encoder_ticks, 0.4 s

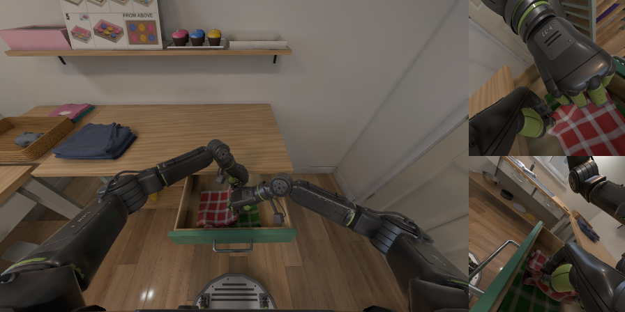R joints 41 36 -66 104 82 -50 -43, 372 -7 842, 0 21 -98, -1 98 21, 0, tips 12 39 125, 21 51 126, 5 53 126, -13 47 121, -27 49 109. L joints 60 16 -73 76 74 -69 -37, 482 -4 843, 0 22 -98, -2 98 22, 0, tips 19 -39 124, 22 -54 126, 5 -49 126, -12 -47 121, -27 -49 109. Torso joints 461. Base. Head 0 46. Camera 105 -1 1431, 70 0 -72, 0 -100 0
2514,2463,1292,3231,2981,1484,1559,0,12,39,125,21,51,126,5,53,126,-13,47,121,-27,49,109,2729,2229,1217,2907,2892,1258,1633,0,19,-39,124,22,-54,126,5,-49,126,-12,-47,121,-27,-49,109,461,0,0,2048,2049,2569

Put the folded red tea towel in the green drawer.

2487,2491,1309,3215,3035,1500,1480,0,19,75,106,19,32,116,5,42,120,-13,47,122,-27,49,109,2731,2183,1202,2865,2868,1262,1644,0,20,-72,107,19,-33,117,5,-38,120,-12,-48,122,-28,-49,109,461,0,0,2048,2049,2569
